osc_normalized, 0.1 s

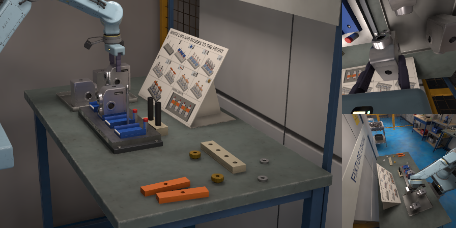R 619 156 153, 0 0 -100, -5 100 0, 51. Base. Camera -64 -1854 707, 40 86 -33, 91 -42 0

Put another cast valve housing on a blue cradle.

[-0.068, -0.114, 0.062, -0.004, 0.004, -0.009, -0.13, 0.000, 0.000, 0.000]
